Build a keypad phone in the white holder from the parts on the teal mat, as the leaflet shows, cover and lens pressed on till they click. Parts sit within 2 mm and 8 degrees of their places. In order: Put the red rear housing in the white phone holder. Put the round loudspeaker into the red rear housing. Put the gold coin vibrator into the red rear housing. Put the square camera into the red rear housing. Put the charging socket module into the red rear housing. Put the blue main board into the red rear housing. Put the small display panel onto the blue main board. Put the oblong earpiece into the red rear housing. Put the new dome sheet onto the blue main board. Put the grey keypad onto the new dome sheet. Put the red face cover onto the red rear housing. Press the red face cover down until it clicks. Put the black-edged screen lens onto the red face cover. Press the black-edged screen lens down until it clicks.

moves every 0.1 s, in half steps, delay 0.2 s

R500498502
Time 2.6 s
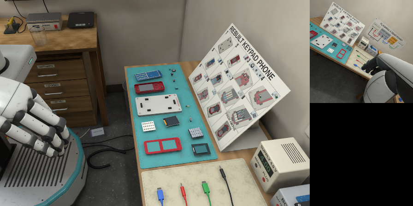C543 R434605335500600501600500503136t521485675i530648677m506649678r482650673l460647646e356518419

hold
Ri501500500m501500500r500485502l500497502
Ri503500500m502500500r501441491l502469509
Rm503500500r502417458l509424494
Ri502501500r503433425l510416454
Rr502472437l506449436
Rr501496469l501488453
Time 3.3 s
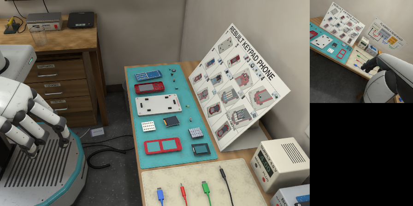C543 R434605335500600501600500503136t521485675i533648677m508649678r484570643l467584648e356518419

Rr501500493l500502480
Rr500500497l501501496
Rl501500497 B505500500
Rl501500498 B518500500
B534500500
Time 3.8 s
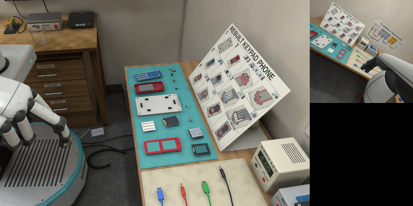C543 R434604335500600501600500503136t521484675i533648677m509649678r486557595l470555587e356518419

Rl500501499 B546500500
B551500500
B549500500
B540500501
B525500501
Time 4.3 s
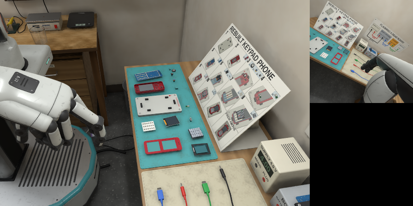C543 R453605336500600501600500503136t521484675i533648677m509649678r486557594l469555585e375518420

hold
hold
hold
hold
hold
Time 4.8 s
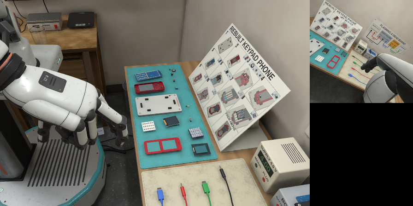C543 R464604336500600501600500503136t521484675i533648677m509649678r485557594l469556585e386518420

hold
hold
R506498531500510500500t500504501i501496501m500496500
R511498562500520500500t500509502i501490501m500491500
R516498585498528500500t500511501i500490500m500488500
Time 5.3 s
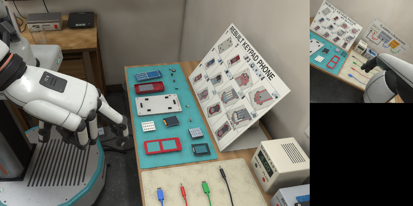C543 R465605337500600501600500502136t521484675i533647677m509649678r485557594l469556585e386518420

R517498591498530500500t500513500i500493499m500488500
R519498602500534500500t500510500i500492499m500488500
R522498608500536498500t500511500i500490500m500488500
R520496600498532498500t500512500i500489500m500488500
R517498591500530500500t500510500i500489500m500489500
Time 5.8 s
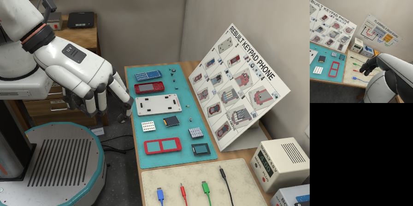C543 R470605360499600501596501474106t522502677i534630678m509630678r485557594l469556585e378511441

R516498581502528500500t500503500i500496500m500495500
R517500579502526500500t500502500i500496500m500497500
R515498575500524500500t500503500
R515498573502524500500
R515500575502524500500t500503500i500499500m500497500l501500499
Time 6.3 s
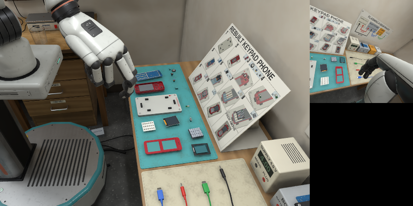C543 R474605384499600500586500449084t522513677i534618678m509618678r485557594l469556585e366510456

R515500575502524500500t500499500m500499500l501500500
R517500579502526500500t499500500
R518500586502530500500m500501500
R519500592502532500500t500501500
R522500600502534500500
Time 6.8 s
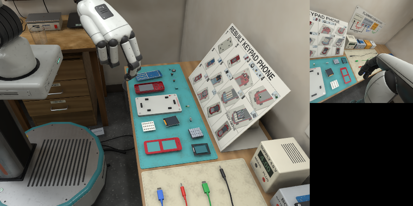C543 R478604402500600500573500431080t521515677i534617678m509616678r485557594l470556585e358511457

R524500609502536500500
R524502613502538502500
R522502610504538503500
R521504602506534503500
R519504592506530503500
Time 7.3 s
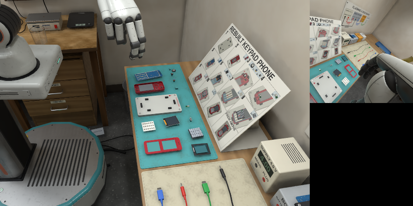C543 R485604433501600498542498409080t521516677i534617678m509617678r485557594l470556585e364510452

R516502581504528503500
R512502569504524503500
R506502541506514503500
R502502512
R498500498504500503500
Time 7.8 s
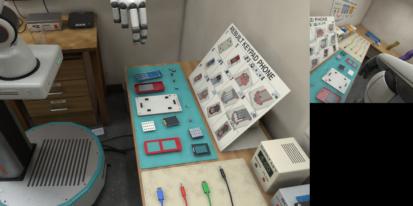C543 R489604454502600498518498402080t521516677i534617678m509617678r485557594l470556585e382511456

hold
hold
hold
hold
hold
hold
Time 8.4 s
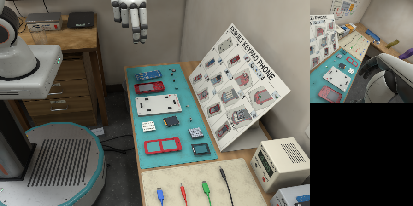C543 R490604455500600500517500401080t521516677i534617678m509617678r485557594l470556585e384511457

R498498498
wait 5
Re496510499
R498498498e494520499
Re494526497
Re494526497
R498498500e494530497
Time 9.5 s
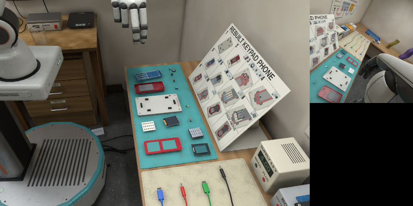C543 R489604455500600500517500401080t521516677i534617678m509617678r485557594l470556585e383513457

Re492536497
Re492540497
Re494540497
R498498498e496540499
Re496540499
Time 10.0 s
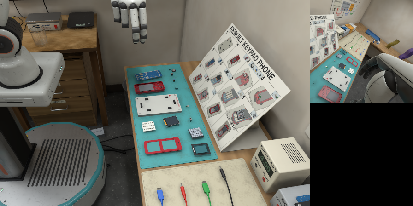C543 R489604455500600500517500401080t521516677i534617678m509617678r485557594l470556585e381522456

Re498540500
Re498540500
Re498542500
Re500538500
Re500534500
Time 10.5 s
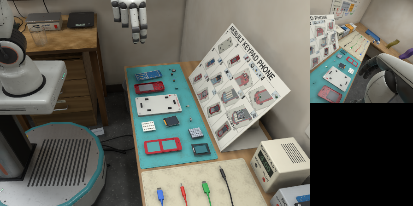C543 R489604455500600500517500401080t521516677i534617678m509617678r485557594l470556585e380533456

R498500498e500528500
Re502522500
hold
Re502510500
hold
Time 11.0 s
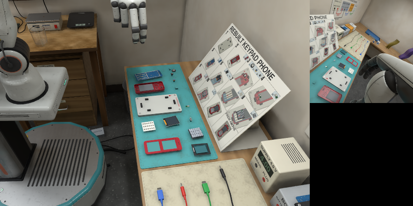C543 R489604455500600500517500401080t521516677i534617678m509617678r485557594l470556585e379541456

hold
hold
hold
hold
R498506500e500506500
R498516500e500518500
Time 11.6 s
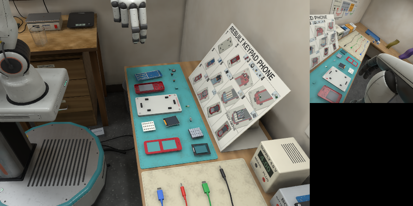C543 R489604455500600500517500401080t521516677i534617678m509617678r485557594l470556585e380543456

R498528500e500530500
R498536498e500538500
R498548498e500542500
R500552498e500542500
R498548500e500542500
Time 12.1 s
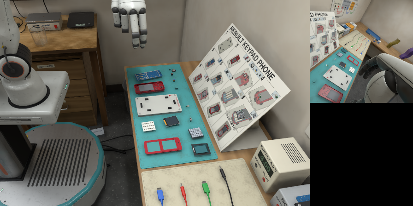C543 R489610455500600500517500401080t521516677i534617678m509617678r485557594l470556585e380548456

R498542500e500542500
R498538500e500542500
R498540498e500542500
R498542498e500542500
R500540498e500540500
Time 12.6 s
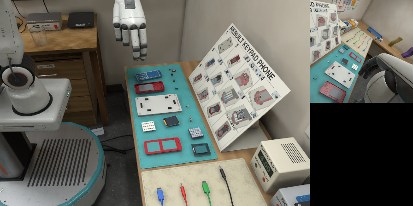C543 R489623455500600500517500401080t521516677i534617678m509617678r485557594l470556585e380560456

R500536500e502540500
R498540500e500540500
R498540500e500540500
R498538498e500540500
R498536498e500540500
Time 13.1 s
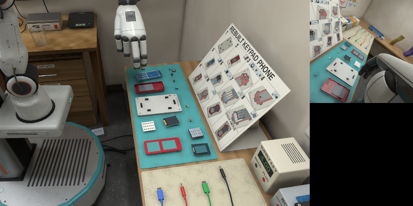C543 R489634455500600500517500401080t521516677i534617678m509617678r485557594l470556585e380571456

R498538498e500542500
R498538500e500544500
R500530500e502542500
R500520500e502530500
hold
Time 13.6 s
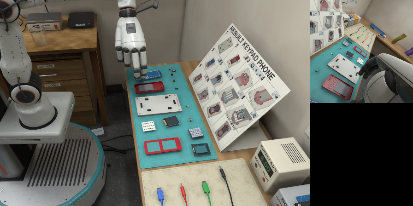C543 R489645455500600500517500401080t521516677i534617678m509617678r485557594l470556585e379582456

R498500498
hold
hold
hold
R510520501t500502500i500498500m500497500
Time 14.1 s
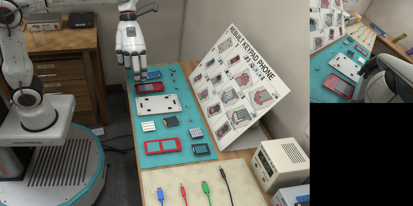C543 R489647455500600500517500401080t521516677i534617678m509617678r485557594l470556585e380586456

R520542503t500503500i500499500m500498500
R526554502t501515499i500493500m500493499r500501497l500500497
R526552502498498500500t500503500i500497500m500498500r501500500l500500499
R530546502t500509499i500494499m500494499r500500499l500500499
R532536505t499495500i500501499m500501500r500500502l501500502
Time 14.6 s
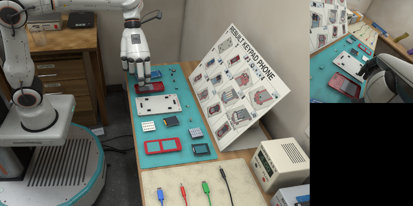C543 R494656456500600500517500401066t522525677i534612678m509612677r486557592l470556583e383586457

R522520501i500501500
hold
hold
hold
R498506500
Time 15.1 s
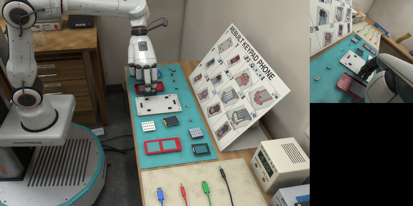C543 R499663456499600499517499402070t521521676i534612678m509612677r486557594l470556585e390588459

R498512500
R498514500
R498514500498502498500
R498514500
R498514500
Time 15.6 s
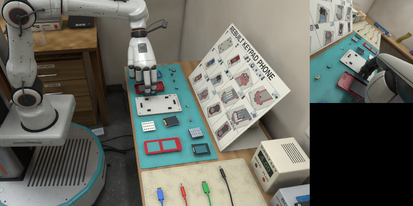C543 R499665456500600499517499402070t521521676i534612678m509612677r486557594l470556585e390588459

hold
R498502498
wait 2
R498498500t500503500i500497500m500498500
Rt500506500i500495500m500496500
Ri500495500m500496500
